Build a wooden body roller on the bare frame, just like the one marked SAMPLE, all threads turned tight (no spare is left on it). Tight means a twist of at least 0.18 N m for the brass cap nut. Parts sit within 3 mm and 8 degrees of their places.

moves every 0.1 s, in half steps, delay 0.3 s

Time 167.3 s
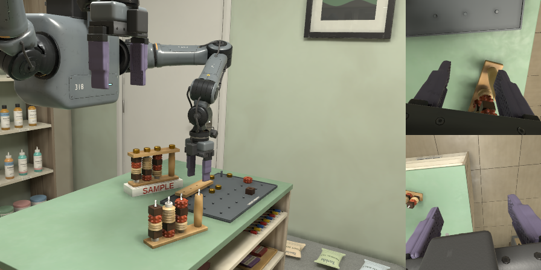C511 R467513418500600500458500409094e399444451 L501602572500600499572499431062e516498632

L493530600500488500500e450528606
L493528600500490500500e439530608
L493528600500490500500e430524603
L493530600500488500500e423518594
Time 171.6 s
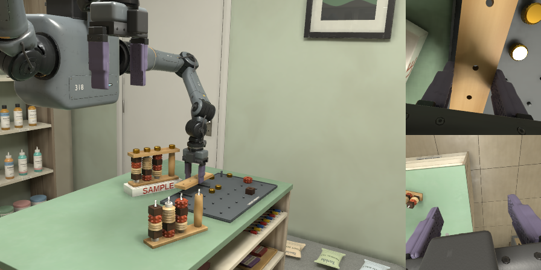C511 R467513418500600500458500409094e400444451 L496623631500600499585499448052e481510690

L468460404500514502500
L468460404500514500500
L463462406500514500500
L466462404500514500500e568474369
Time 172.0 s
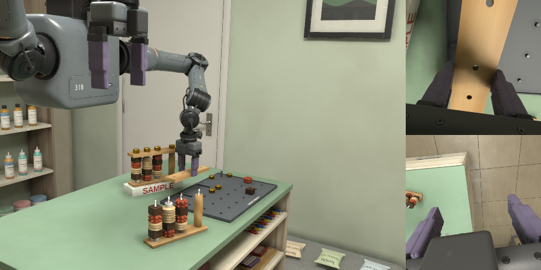C511 R467513418500600500458500409094e400444451 L489611612500600500580500440052e494510678

L466462404500514502500e557456361
L468462404500514502500e540444354
L466466404500512500500e525452360
L468474404500510500500e511476374
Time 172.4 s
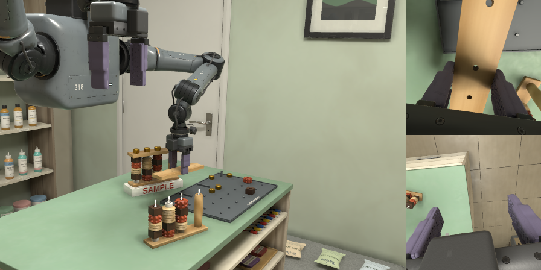C511 R467513418500600500458500409094e400444451 L482603591501600500573500432052e511507652

L467484408e498478380
L472492427500504500500e494472406
L482498447e492480434
L492502475e496494471
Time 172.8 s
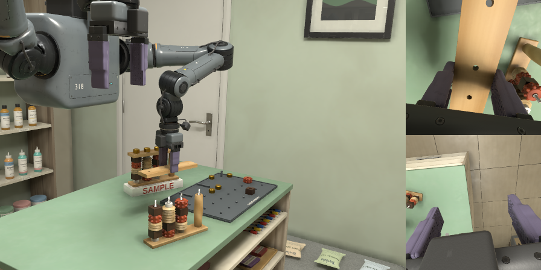C511 R467513418500600500458500409094e400443451 L474596569500600500566500425052e517498621

L497500492
hold
hold
L513502484
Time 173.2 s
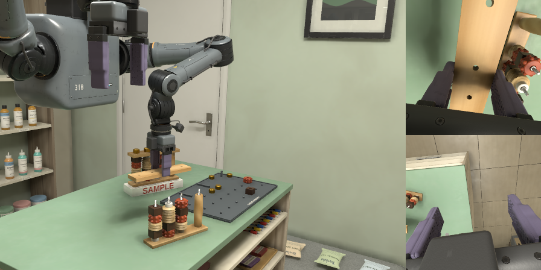C511 R467513418500600500458500409094e400444451 L470595557500600500565500424052e515494605

L525506465
L533508452
L538508445
L541508441498498500500
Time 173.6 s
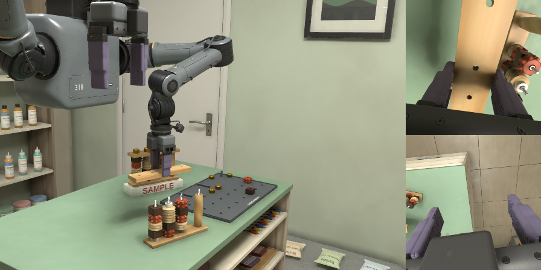C511 R467513418500600500458500409094e400444451 L471595556500600500565500424052e515494604

L541508443
L538510447e491500468
L531512452
L521516469
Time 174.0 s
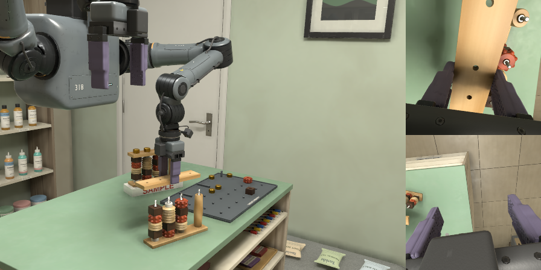C511 R467513418500600500458500409094e400444451 L479597544500600500566500424052e514496600

L508520489
L502514498
hold
hold
